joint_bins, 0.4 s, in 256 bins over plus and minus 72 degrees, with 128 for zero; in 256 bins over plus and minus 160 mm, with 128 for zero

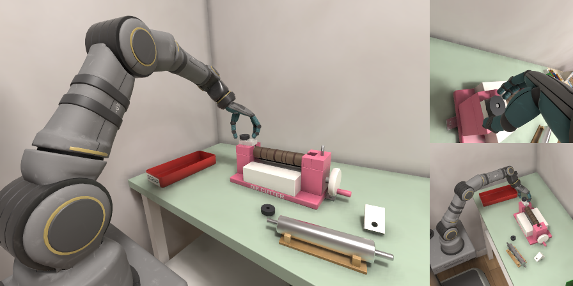R joints -10 29 5 76 -41 67 85, 581 28 146, 0 0 -100, 54 -84 0, 47, tips 12 10 105, 18 69 106, 3 69 105. Torso joints 499. Base. Camera 21 -308 313, 74 62 -28, 62 -78 -8

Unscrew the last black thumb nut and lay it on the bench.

128 128 128 128 128 128 128 69 128 140 128 128 117 128 128 118 128 128 128 128 128
